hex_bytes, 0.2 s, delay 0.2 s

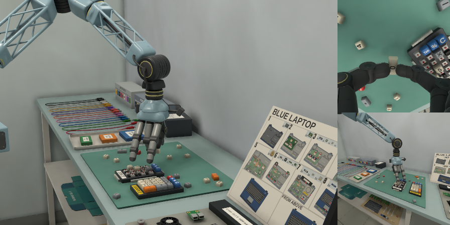R -50 498 1528, 0 100 0, -36 0 -93, 8, tips 0 -18 158, 30 113 166, 0 13 160, -30 111 167. Camera 561, 0 24 97, 100 1 0

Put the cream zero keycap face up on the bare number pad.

7FEA2883C80B807B67FFF8008008008007EA809800800800800800800
